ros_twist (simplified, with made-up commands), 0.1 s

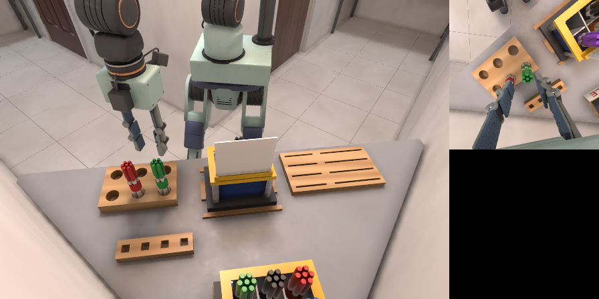R 503 -100 206, 0 0 -100, 15 99 0, 44. Base. Camera 887 119 625, -68 -9 -73, -13 99 0

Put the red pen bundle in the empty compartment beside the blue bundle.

twist: {linear: {x: 0.052, y: -0.148, z: -0.034}, angular: {x: -0.04, y: 0.07, z: -0.34}}
gripper: {position: 0.044}
cmd_vel: {linear: {x: 0.000, y: 0.000}, angular: {z: 0.00}}
